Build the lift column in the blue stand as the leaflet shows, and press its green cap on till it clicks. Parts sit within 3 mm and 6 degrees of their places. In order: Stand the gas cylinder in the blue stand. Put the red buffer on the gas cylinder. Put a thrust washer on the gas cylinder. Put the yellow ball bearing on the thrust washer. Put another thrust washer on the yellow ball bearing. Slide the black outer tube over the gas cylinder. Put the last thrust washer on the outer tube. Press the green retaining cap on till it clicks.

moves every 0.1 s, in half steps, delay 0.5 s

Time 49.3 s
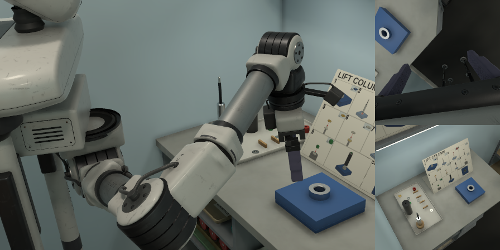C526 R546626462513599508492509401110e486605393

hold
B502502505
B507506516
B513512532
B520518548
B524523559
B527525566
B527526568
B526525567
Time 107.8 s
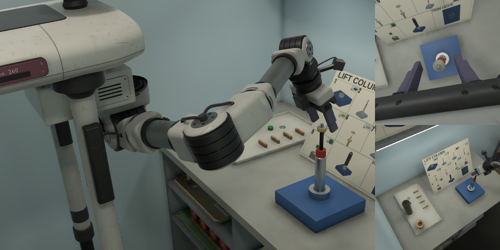C526 R578644534536592518544500410063e508606450

R498490506500498500500
R495472515
R489464538500496500500
R482468568500492500500
R475480591499488502500
R472490600499486502500e550484557
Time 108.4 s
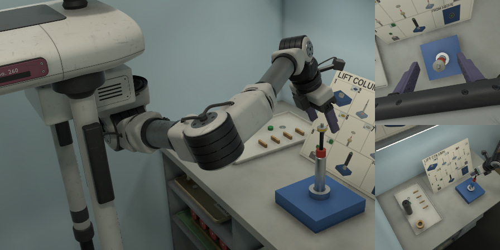C526 R578644534536592518544500410073e508606450

R471500604500486500500e551488561
R471506606500488500500e550488565
R471510606500488500500
R471512606500486500500
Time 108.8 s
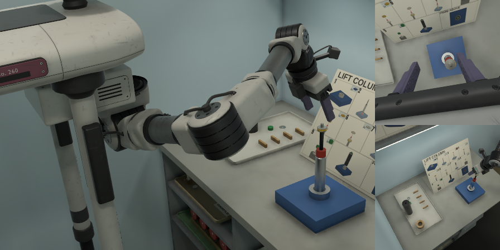C526 R576638542535592519547500412073e512601454

R471514604500486500500
R470516602500486500500
R469518604500488500500
R469520604502488501500
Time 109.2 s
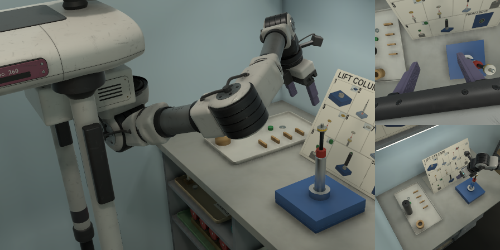C526 R569637567532592522556500417073e525597471

R471522604502486501500
R472522602500486500500
R472524602500488500500
R470524602500488500500
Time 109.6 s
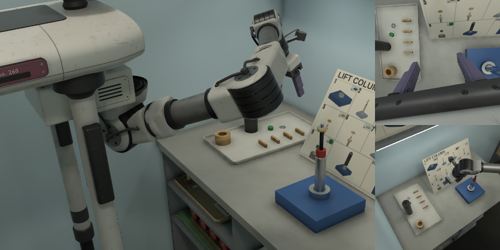C526 R564640586530592524564500423073e531596483

R470524602500488500500
R470526600500486500500
R472528600501486498500
R472530600502488499500
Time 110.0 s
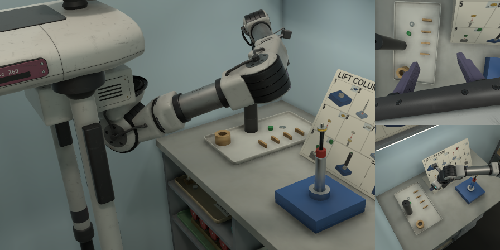C526 R558645608527592527571500429073e538596502

R471530596502488501500
R474532586500488500500
R481530571500490500500
R487530550
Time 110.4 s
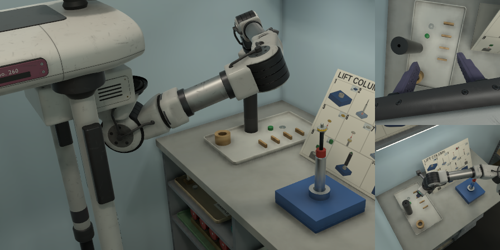C526 R552650630524593529577500436073e541599523

R491522529502498499500
R497510512501498498500
hold
hold
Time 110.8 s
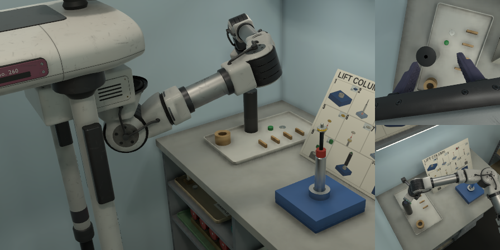C526 R546656650521593531582500443073e539604542

hold
hold
R501514498
R499530498
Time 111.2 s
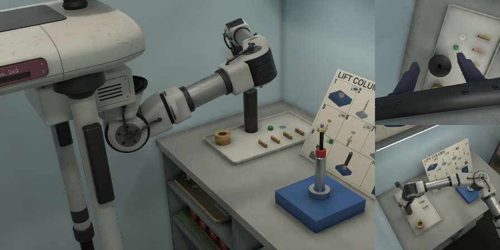C526 R544661658521593532584500446073e538607549

R499544498
R501546498
R501540498
R498528499
R500516500
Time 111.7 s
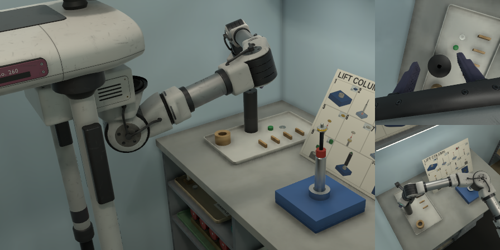C526 R544663658521593532584499446073e538607549

R500506500
hold
hold
R500500500500500500460
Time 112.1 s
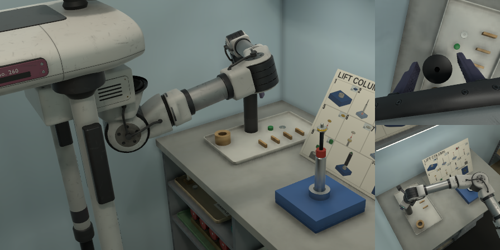C526 R544671657521593532584500446073e539611549

R500500500500500500460
R500500500500500500460
R500500500500500500460
R500500500500500500460
R500500500500500500490
R500500500500500500490
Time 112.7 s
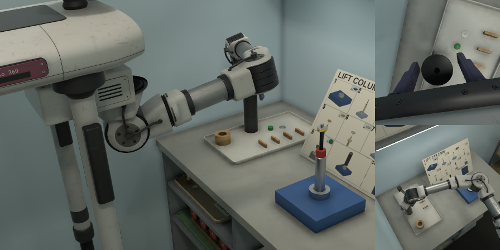C526 R544673657521593532584500446072e539612549

R500500500500500500490
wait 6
R502478492
R506456481500502500500
R510434461502506501500
R509426440502508501500
R514428425500510500500
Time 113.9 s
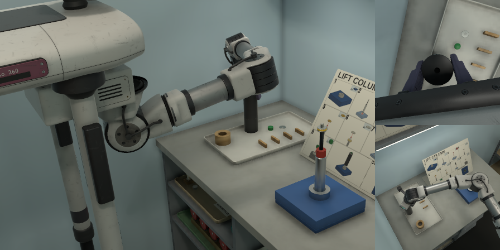C526 R544673657521593532584499446049e539612549

R516432417500510500500
R518436411500510500500
R519440408500510500500e498472414
R518444405500512500500e498484414
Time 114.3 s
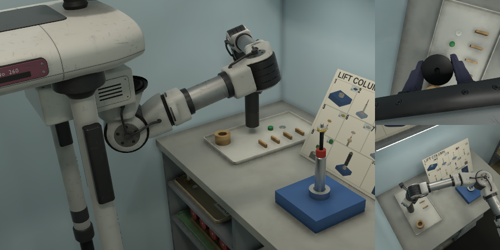C526 R545664651521592531582500443049e540608544

R518446405500512500500e500504415
R518448403500512500500e497506413
R520450404500512500500
R520450404500512500500
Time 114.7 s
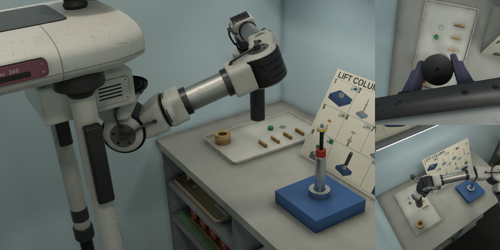C526 R548650633524592530578500438049e540599528

R521450402500512500500
R521452402500512500500
R519452401500512500500
R521452400500512500500
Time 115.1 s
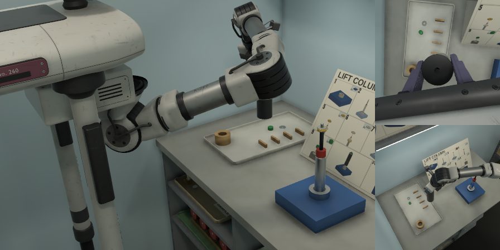C526 R552639613526592528573500431049e540598510

R521454400500512500500
R521456400500514500500
R521456400500514500500e463506435
R521456400500512500500
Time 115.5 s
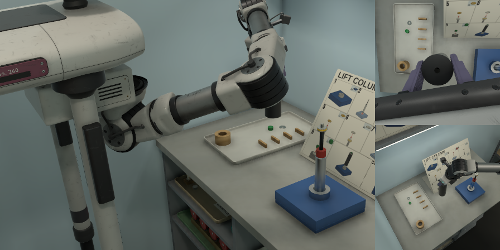C526 R556629593529592525566500425049e535595492

R524458399500512500500
R524458399500512500500
R523460401500512500500
R524464405500512500500e453494455
